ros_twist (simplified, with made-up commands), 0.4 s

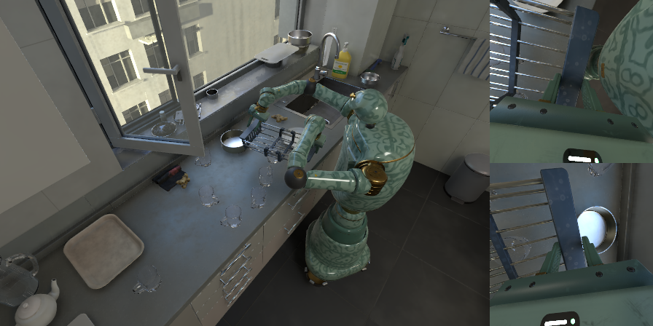R 630 -156 200, 37 16 -92, 90 -31 31, 40. L 289 -16 203, -8 -26 -96, -95 32 -1, 39. Base. Camera 395 1052 1137, 16 -69 -71, -98 -20 -3

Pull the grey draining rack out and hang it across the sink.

right_twist: {linear: {x: 0.000, y: 0.000, z: 0.000}, angular: {x: 0.00, y: 0.00, z: 0.00}}
right_gripper: {position: 0.030}
left_twist: {linear: {x: 0.000, y: 0.000, z: 0.000}, angular: {x: 0.00, y: 0.00, z: 0.00}}
left_gripper: {position: 0.029}
cmd_vel: {linear: {x: -0.079, y: -0.228}, angular: {z: -0.070}}
